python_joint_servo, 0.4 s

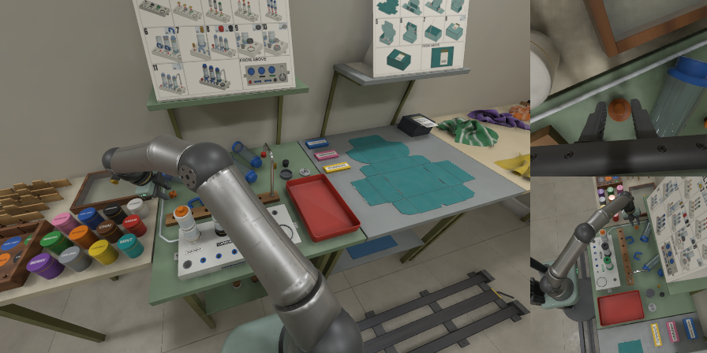R joints -26 50 22 66 -41 70 -19, 608 344 34, 24 -26 -94, 93 -20 30, 32. Torso joints 447. Base. Camera 12 127 604, 70 -20 -69, -28 -96 0
arm.servo_j([-0.457, 0.879, 0.388, 1.159, -0.708, 1.219, -0.335])
arm.gripper.move(0.032)
torso.move(0.447)
base.move(0.000, 0.000, 0.000)

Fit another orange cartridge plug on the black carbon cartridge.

arm.servo_j([-0.456, 0.889, 0.382, 1.161, -0.710, 1.208, -0.326])
